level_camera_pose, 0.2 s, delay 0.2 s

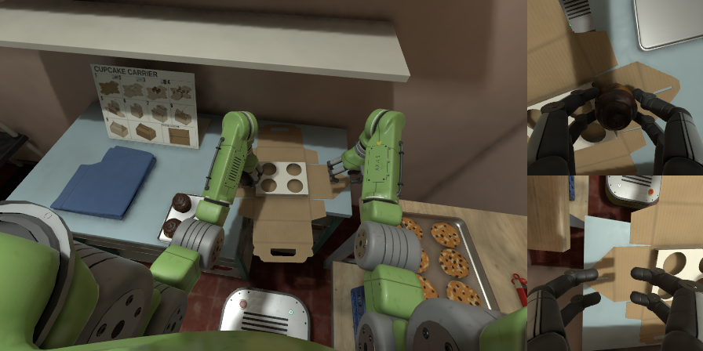R 275 653 410, -14 99 0, -99 -14 0, 40, tips 18 -28 130, 18 28 131, -18 28 130, -18 -28 130. L -65 672 422, -1 100 -1, -92 0 40, 46, tips 18 31 146, 18 -31 146, -18 -31 146, -18 31 146. Base. Head 8 57. Camera 746, 0 84 54, 100 0 0
R569663353486599500401486500040t500500500i500500500m500500500r500500500 L484668356499600499408500540046t500500500i500500500m500500500r500500500 B500500500 E500500

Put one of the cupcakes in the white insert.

Ri500501500 L505668370500600499401500512031t500499500i500503500m500505499r500496499
